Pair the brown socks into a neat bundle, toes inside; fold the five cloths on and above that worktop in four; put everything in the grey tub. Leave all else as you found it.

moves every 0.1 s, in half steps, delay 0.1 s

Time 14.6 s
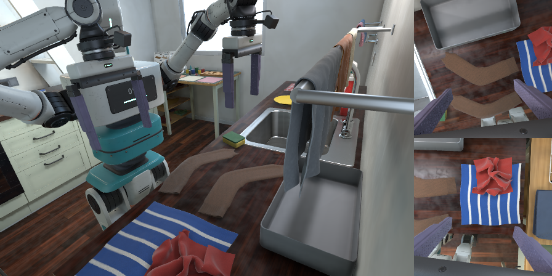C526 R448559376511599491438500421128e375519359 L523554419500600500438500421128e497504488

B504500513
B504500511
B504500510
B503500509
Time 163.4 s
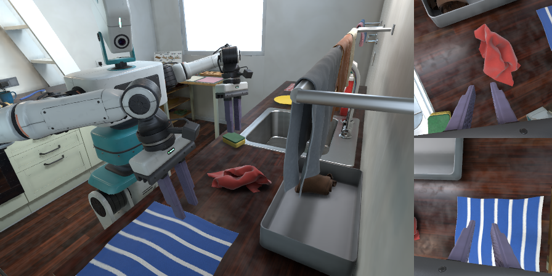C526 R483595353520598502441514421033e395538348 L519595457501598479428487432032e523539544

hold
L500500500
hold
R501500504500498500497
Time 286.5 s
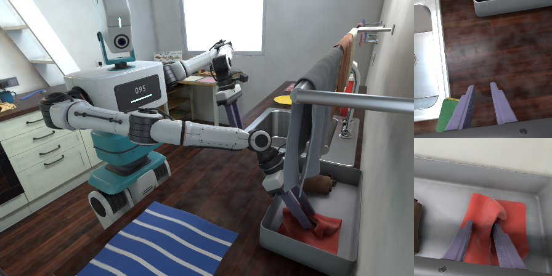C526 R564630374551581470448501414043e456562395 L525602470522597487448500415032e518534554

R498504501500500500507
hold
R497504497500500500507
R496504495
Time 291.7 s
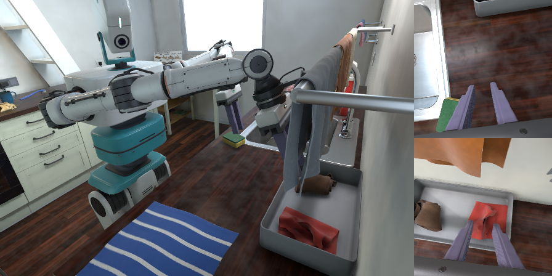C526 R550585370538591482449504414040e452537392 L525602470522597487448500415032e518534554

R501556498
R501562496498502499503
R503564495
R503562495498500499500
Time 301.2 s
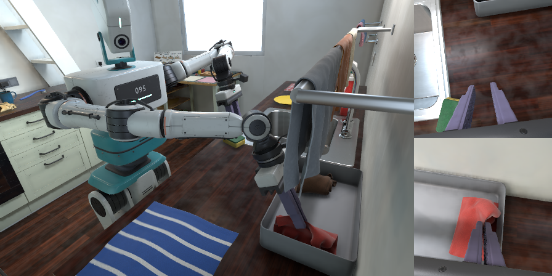C526 R550613355539589476448500415005e449551382 L525602470522597487448500415032e518534554

hold
hold
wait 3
R499500502
hold
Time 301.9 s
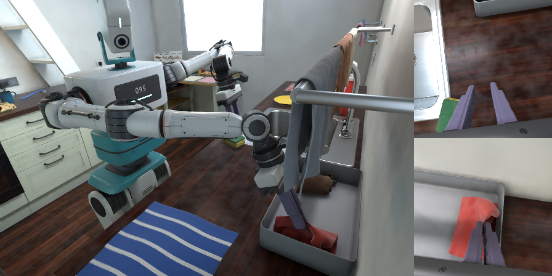C526 R549613355539589477448500415005e449551381 L525602470522597487448500415032e518534554

R500500500
hold
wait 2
R500506500
R502512499
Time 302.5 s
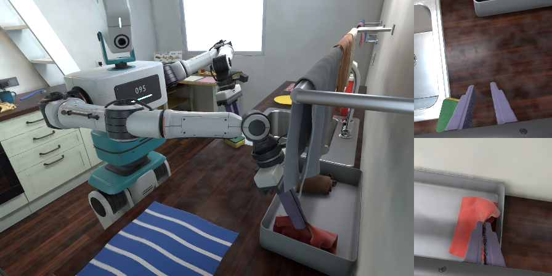C526 R549613355539589476448500415005e448551381 L525602470522597487448500415032e518534554

R502518499
R502524499
R502526499
R504526501
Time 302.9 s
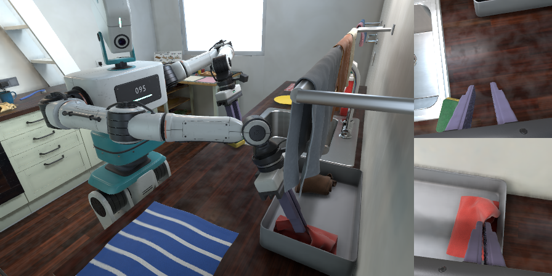C526 R550617355539589477448500415005e449553382 L525602470522597487448500415032e518534554

R505524505
R507524509
R507524509
R507524511
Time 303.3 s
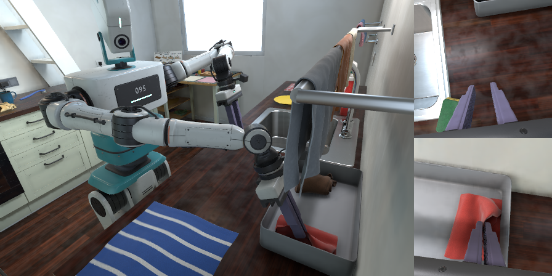C526 R551623356539589477448500415005e450556384 L525602470522597487448500415032e518534554

R507522511
R507522511
R507518511
R506512507
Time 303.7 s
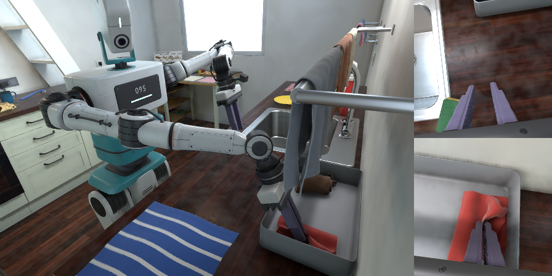C526 R552628358539589477448500415005e452560388 L525602470522597487448500415032e518534554

hold
hold
hold
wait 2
R495496495
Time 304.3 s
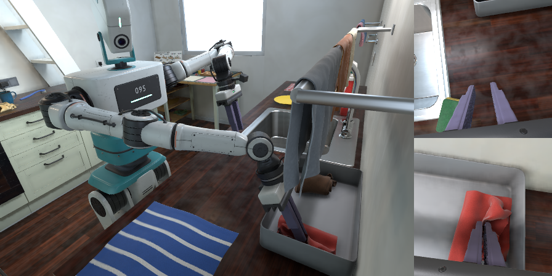C526 R553629359539589476448500415005e453561390 L525602470522597487448500415032e518534554

R492488492500500500510
R493490491
hold
hold
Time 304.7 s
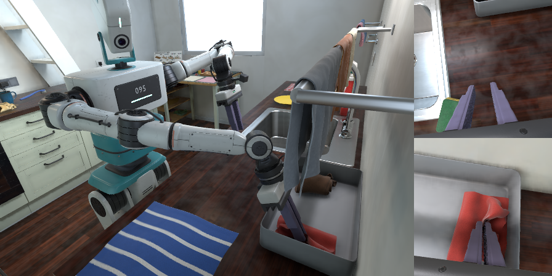C526 R552627358539589476448500415011e452559387 L525603470522597487448500415032e518534554

R500498500500500500515
R500496500
R502496499500502500510
R502494499
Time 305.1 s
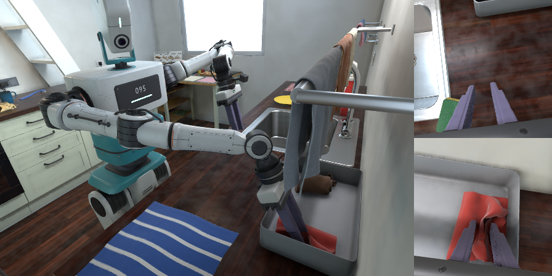C526 R552627358539589476448500415030e452559386 L525602470522597487448500415032e518534554

R501490502
R498480501
R496470501502498501500
R495454505
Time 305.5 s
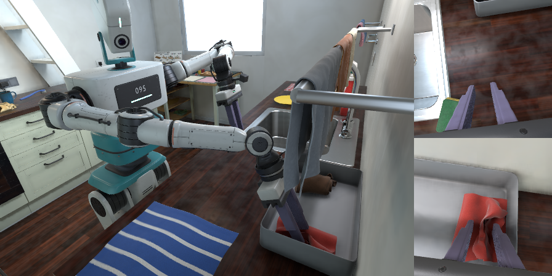C526 R552624358539589476447500415040e452557386 L525602470522597487448500415032e518534554

R494442508502498501500
R494438508
R494438510504500501500
R495438514504500501500
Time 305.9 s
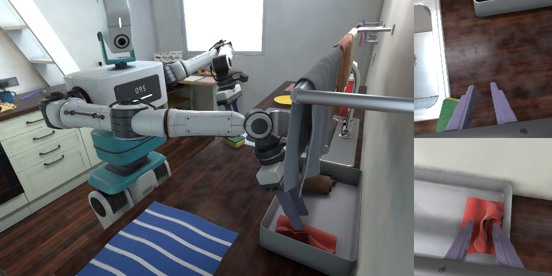C526 R551612359539589478449501414040e450551384 L525602470522597487448500415032e518534554

R495436514502498501500
R495438518502498501500
R495438520504500501500
R498438521
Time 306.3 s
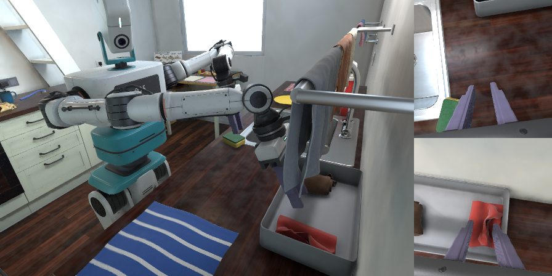C526 R550598362538590481449503414040e449543384 L525602470522597487448500415032e518534554

R498442521502500501500
R497454519502498501500
R497468513
R500484506
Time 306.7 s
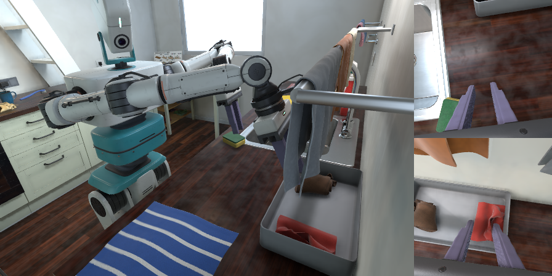C526 R549586367538591483449505414040e450537388 L525602470522597487448500415032e518534554

hold
hold
R487500504 L502492499495494497500
R471500506497500497500 L501482498493490496500
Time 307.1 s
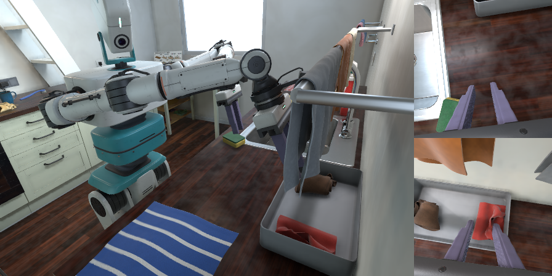C526 R549584368538591483450505414040e450536389 L525603470522597487448500415032e518534554

R455498508495500495500 L501470496490486494500
R445496513495498495500e436474433 L503464495486482494500
R441496518495498495500e432472442 L504458493483478492500
R436498522495498495500 L506452492483476490500
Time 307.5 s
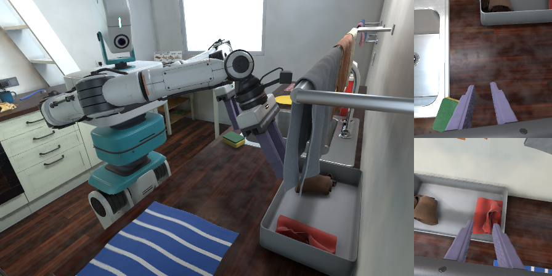C526 R540583370541589480450503414040e439532374 L526597469528594482457495410032e517533556

R437500521495498495500 L506448490482476488500
R442500522494496493500 L505446488481476491500
R448500523494496493500 L505446488481476491500e490476501
R451500520495498495500 L506444486481476491500
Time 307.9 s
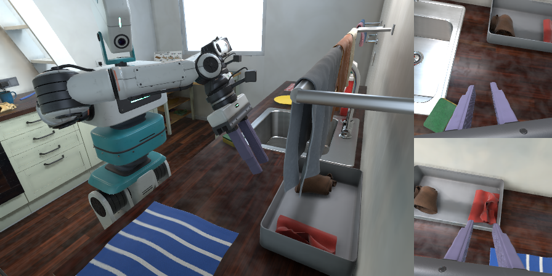C526 R526583374546585476451502413040e425528364 L527585467539589475474484405032e515531558

R456502520495496495500 L506442478478478494500
R461502523495496495500 L509438471475482499500
R465502524496496495500 L510434462473486499500
R468504526496494493503 L511432451471486500500
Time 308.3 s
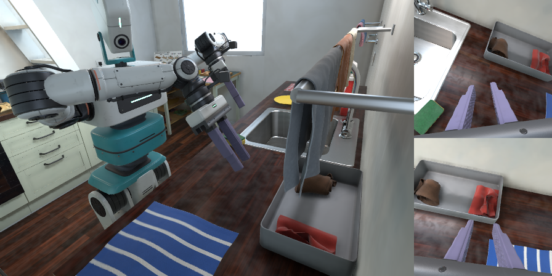C526 R516583379551582473454500411040e417526360 L528572463547582468489469406032e513526557

R470506525498494492500 L513430441473484499500e499470473
R472508526498494492500 L515428436472484497500e499466465
R474506526496494493500 L516426431472484497500e500468461
R476506527496494493500 L518428429471486500500e500470454
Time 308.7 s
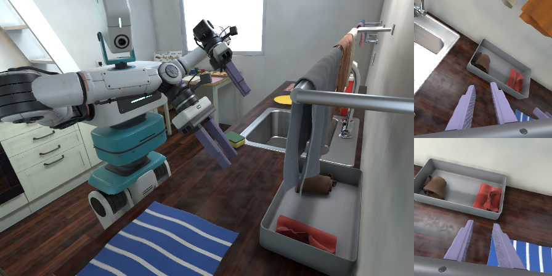C526 R510584384557578474457501410043e411527357 L531556450553573457499450414032e513520551

R480506524496494493500 L517432427470486498500
R481506522496494493500 L517436427470486498500
R481504520498494494500 L517440427473486499500
R484502519498494494503 L518444431475488501500
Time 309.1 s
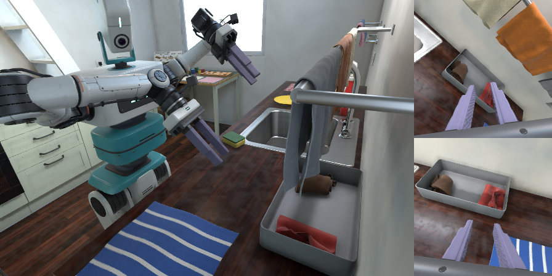C526 R505585390563573474462500408043e409527356 L535541434559562448508432427032e513514541

R486502518498496494500 L516448431476494503500
R486502516497496497504 L516450431476498503500
R486500516497496497500 L518452429478500502500
R486500516499496496500 L517454427478500504500
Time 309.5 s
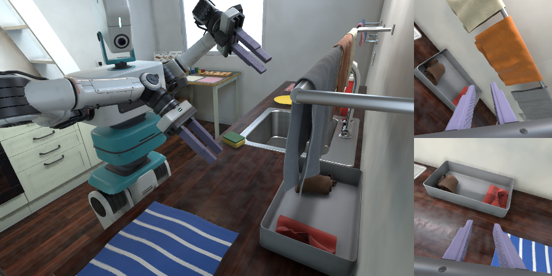C526 R501586394567570475465500406046e407527355 L539529419561554441514420441032e513511529

R487500514499496496500 L517456425478498504500e495494452
R489502513499496496500 L519456424478498504500e492494448
R491500513498496494500e494496500 L520460422478500504500e493500446
R492500510498496494503 L520462422478500504500
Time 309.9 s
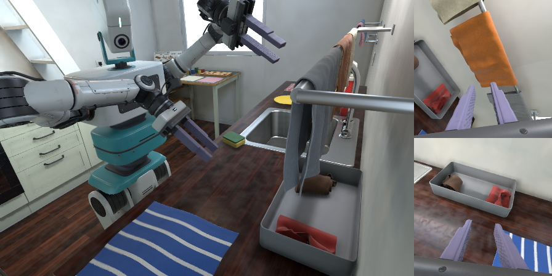C526 R498586397570567476468500405047e406528354 L543519402560546434518413455032e512510518

R492500510499496496500 L519466426480498503500
R494500510499498498500 L517472433482498503500
R498500507499498498500 L514478446484500500500
R499500504499498498500 L512484461488500501500
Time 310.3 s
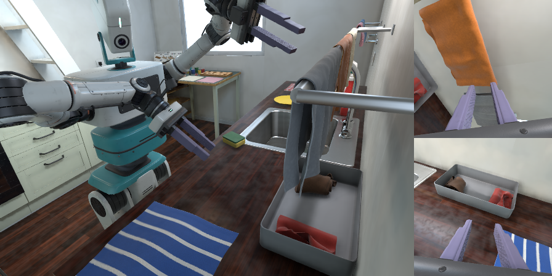C526 R497586400573565477470500405050e406527354 L548512385559538429521408468032e510511505

R501500502499498498500 L507490479
hold
hold
hold
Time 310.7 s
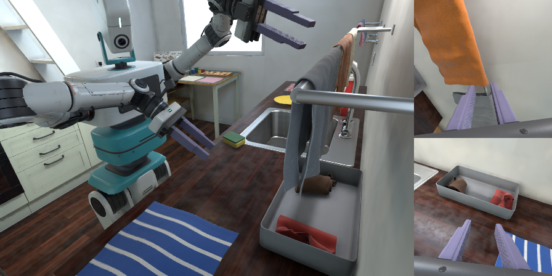C526 R497585400574564478471500404050e405528354 L549510380559535427522406473032e509512500

hold
hold
L503502495
L508504492
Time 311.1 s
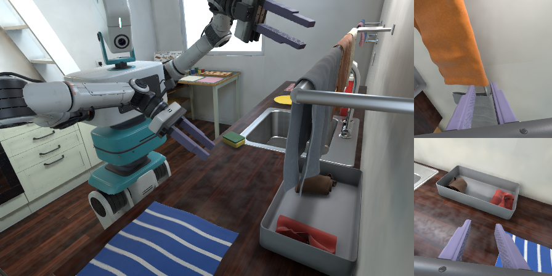C526 R497585400574564478471500404050e405528354 L549510380559534427521406473032e510512500

L511506489
L513506486
L512506482
L513506480
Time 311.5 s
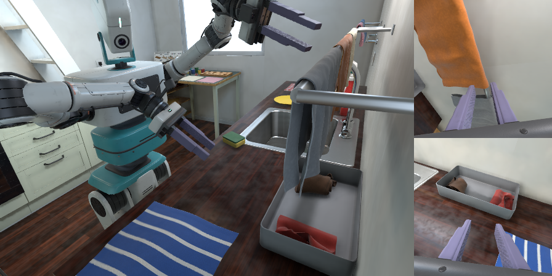C526 R497585400574564478471500404050e405528354 L552511377559535427522406473032e509513498

L515508479
L517510481
L517508481
L516506481
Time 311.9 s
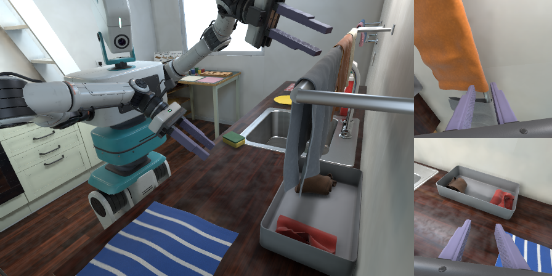C526 R497585400574564478471500404050e405528354 L556513373559535427522406473032e508515493

L514508482
L513510480
L515508479
L515508479
